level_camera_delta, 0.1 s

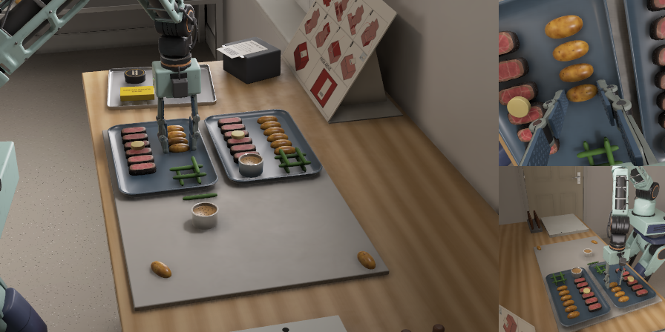R -151 855 1609, -1 100 0, 97 1 23, 47. Base. Camera 894, 0 50 87, 100 0 0

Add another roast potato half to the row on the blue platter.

R500501500500500500509 B500500500
